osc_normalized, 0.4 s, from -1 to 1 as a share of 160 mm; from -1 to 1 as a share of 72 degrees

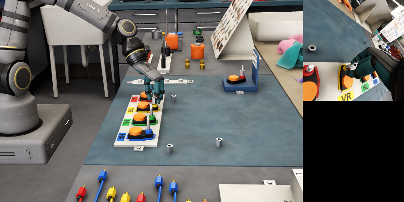R 477 42 46, 0 0 -100, 74 -67 0, 14, tips 13 21 105, 13 58 105, 6 37 60. Base. Camera 574 -1055 469, -9 93 -37, 100 8 -4

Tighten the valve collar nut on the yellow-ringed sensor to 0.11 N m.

[-0.004, 0.002, -0.002, 0.000, 0.002, 0.413, 0.66, 0.000, 0.000, 0.000, 0.000, 0.000, 0.000, 0.000, -0.002, 0.017, 0.000, 0.000, 0.000]
